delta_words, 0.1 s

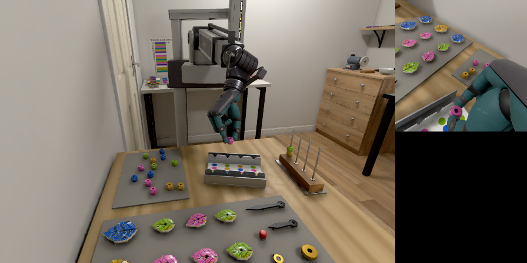R 85 252 529, 23 92 -31, -90 8 -42, 0, tips 15 33 121, 16 61 122, 7 31 72, -8 29 66, -17 31 57. Camera 372, -1 40 92, 100 2 0

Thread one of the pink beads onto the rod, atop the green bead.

R right 49 up 14 away 9 cw 5 tipleft 1t501511496i502489497m500500499r500500497l500500500
